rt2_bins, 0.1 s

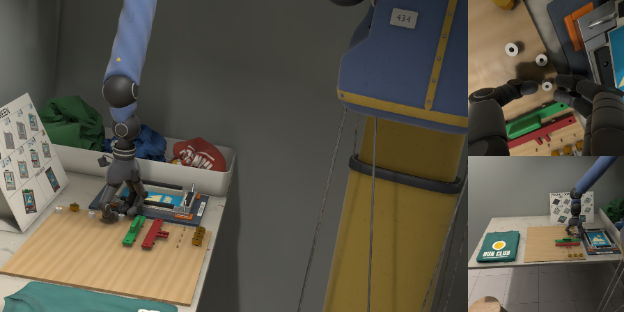R 326 -685 18, -7 2 -100, -97 22 7, 26, tips 0 -25 158, 15 24 160, -15 24 160. Camera 2032 233 803, -90 -33 -28, -38 92 15

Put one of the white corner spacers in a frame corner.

0 128 128 128 128 128 128 211 128 128 128 128 128 128 128 128 128
